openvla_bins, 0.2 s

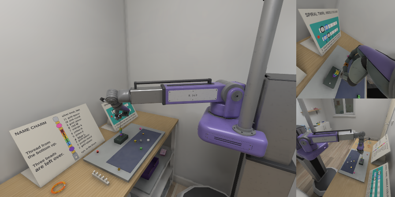R -188 138 937, -16 91 38, 47 -27 84, 0, tips 17 35 104, 19 59 104, 7 34 80, -8 30 72, -17 32 65. Camera 1398, 0 -95 -30

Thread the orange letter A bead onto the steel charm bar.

128 131 129 128 128 128 0 128 128 128 128 128 128 128 128 128 128 128 128 128 128 128
